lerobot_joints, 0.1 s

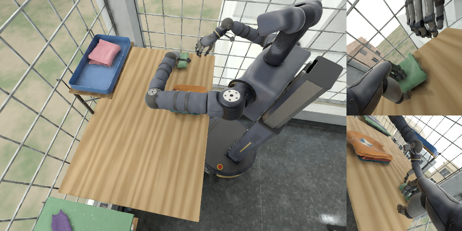R joints 28 48 -28 120 80 -65 -23, 455 -128 82, 10 24 -97, 37 89 26, 31, tips 15 24 124, 21 70 125, 4 70 125, -13 70 122, -28 72 109. L joints 77 33 -93 95 71 -36 10, 565 2 26, 8 -13 -99, -53 83 -15, 38, tips 15 -20 124, 21 -73 125, 4 -73 125, -13 -74 122, -27 -76 109. Torso joints 619. Base. Camera -19 641 934, 32 -32 -89, -73 -68 -2
{"right_j1.pos": 28.5, "right_j2.pos": 47.9, "right_j3.pos": -27.6, "right_j4.pos": 120.5, "right_j5.pos": 80.5, "right_j6.pos": -65.3, "right_j7.pos": -22.8, "right_grip.pos": 32, "right_thumb_x.pos": 15.3, "right_thumb_y.pos": 23.9, "right_thumb_z.pos": 124.0, "right_index_x.pos": 20.6, "right_index_y.pos": 69.7, "right_index_z.pos": 125.1, "right_middle_x.pos": 4.2, "right_middle_y.pos": 69.8, "right_middle_z.pos": 125.2, "right_ring_x.pos": -12.6, "right_ring_y.pos": 69.9, "right_ring_z.pos": 121.7, "right_little_x.pos": -27.6, "right_little_y.pos": 71.7, "right_little_z.pos": 108.8, "left_j1.pos": 77.0, "left_j2.pos": 32.8, "left_j3.pos": -92.6, "left_j4.pos": 95.0, "left_j5.pos": 70.7, "left_j6.pos": -36.0, "left_j7.pos": 10.3, "left_grip.pos": 40, "left_thumb_x.pos": 14.8, "left_thumb_y.pos": -20.1, "left_thumb_z.pos": 124.3, "left_index_x.pos": 20.8, "left_index_y.pos": -73.3, "left_index_z.pos": 125.4, "left_middle_x.pos": 4.0, "left_middle_y.pos": -73.1, "left_middle_z.pos": 124.9, "left_ring_x.pos": -12.5, "left_ring_y.pos": -74.4, "left_ring_z.pos": 121.8, "left_little_x.pos": -27.2, "left_little_y.pos": -76.1, "left_little_z.pos": 109.0, "t1.pos": 618.8, "forward.pos": 0.0, "left.pos": 0.0, "turn_left.pos": 0.0}

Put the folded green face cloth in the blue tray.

{"right_j1.pos": 28.5, "right_j2.pos": 47.9, "right_j3.pos": -27.6, "right_j4.pos": 120.4, "right_j5.pos": 80.5, "right_j6.pos": -65.3, "right_j7.pos": -22.8, "right_grip.pos": 32, "right_thumb_x.pos": 14.8, "right_thumb_y.pos": 23.7, "right_thumb_z.pos": 124.2, "right_index_x.pos": 21.4, "right_index_y.pos": 69.8, "right_index_z.pos": 125.1, "right_middle_x.pos": 4.0, "right_middle_y.pos": 70.2, "right_middle_z.pos": 125.1, "right_ring_x.pos": -12.4, "right_ring_y.pos": 69.3, "right_ring_z.pos": 121.4, "right_little_x.pos": -28.1, "right_little_y.pos": 71.4, "right_little_z.pos": 109.4, "left_j1.pos": 76.4, "left_j2.pos": 32.6, "left_j3.pos": -92.8, "left_j4.pos": 94.5, "left_j5.pos": 70.3, "left_j6.pos": -35.5, "left_j7.pos": 10.2, "left_grip.pos": 40, "left_thumb_x.pos": 14.7, "left_thumb_y.pos": -19.8, "left_thumb_z.pos": 124.4, "left_index_x.pos": 20.8, "left_index_y.pos": -73.0, "left_index_z.pos": 124.8, "left_middle_x.pos": 3.9, "left_middle_y.pos": -73.0, "left_middle_z.pos": 124.9, "left_ring_x.pos": -12.5, "left_ring_y.pos": -74.2, "left_ring_z.pos": 121.7, "left_little_x.pos": -27.1, "left_little_y.pos": -75.9, "left_little_z.pos": 109.0, "t1.pos": 618.8, "forward.pos": 0.2, "left.pos": 0.0, "turn_left.pos": 0.0}
